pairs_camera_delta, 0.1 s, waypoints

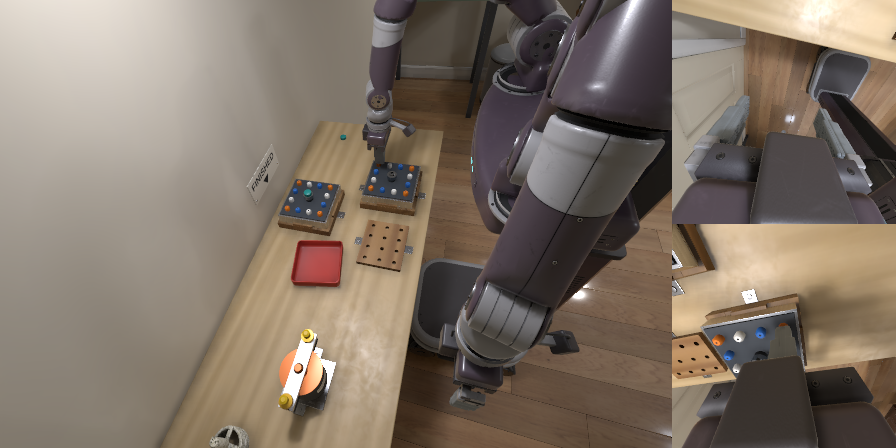R 135 -199 1015, 12 58 80, 30 -79 53, 0. L 195 216 505, 12 59 80, 28 -79 55, 94. Base. Camera 800, -12 -58 -80

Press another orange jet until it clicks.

R: position x=-1 y=+7 z=+10 rotation rx=-0.1 ry=-0.3 rz=+0.2 | L: position x=+1 y=+1 z=+0 rotation rx=+0.7 ry=+0.2 rz=-0.3 | base forward=+0 left=+0 turn_left=+0.0
